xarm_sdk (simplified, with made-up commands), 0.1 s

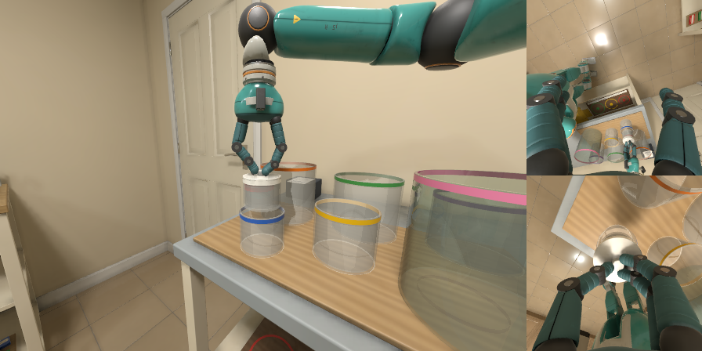R 469 -243 1038, 1 0 -100, -51 -86 -1, 5, tips 0 -9 144, 12 15 146, -12 12 146. L 387 268 1271, 1 0 -100, 100 -8 1, 126, tips 0 75 145, 12 -74 147, -12 -74 147. Base. Head -35 10. Camera 184 -54 1082, 81 -56 -18, -57 -82 0
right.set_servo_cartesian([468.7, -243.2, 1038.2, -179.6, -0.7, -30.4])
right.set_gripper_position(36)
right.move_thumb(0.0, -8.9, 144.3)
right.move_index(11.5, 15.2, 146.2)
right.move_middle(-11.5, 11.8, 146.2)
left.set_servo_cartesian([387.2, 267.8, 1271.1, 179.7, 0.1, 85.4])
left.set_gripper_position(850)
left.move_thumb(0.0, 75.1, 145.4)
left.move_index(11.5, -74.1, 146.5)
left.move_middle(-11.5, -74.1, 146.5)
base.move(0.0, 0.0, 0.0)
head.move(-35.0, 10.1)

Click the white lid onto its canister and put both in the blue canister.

right.set_servo_cartesian([468.7, -243.1, 1025.7, -179.3, -0.6, -30.4])
right.set_gripper_position(0)
right.move_thumb(0.0, 6.2, 136.5)
right.move_index(11.5, 2.9, 141.3)
right.move_middle(-11.5, -0.3, 141.1)
left.set_servo_cartesian([387.6, 268.1, 1270.8, 179.7, 0.1, 85.4])
